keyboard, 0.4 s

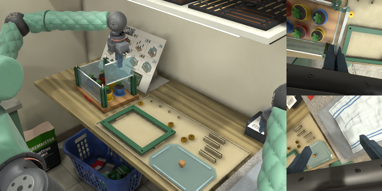R 378 611 674, 15 94 31, 39 23 -89, 110. L -114 685 1310, 1 100 0, 61 -1 -79, 3. Base. Camera 920, 0 55 84, 100 0 0

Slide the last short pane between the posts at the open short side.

R> d1 L> a8 f9 w8 x3
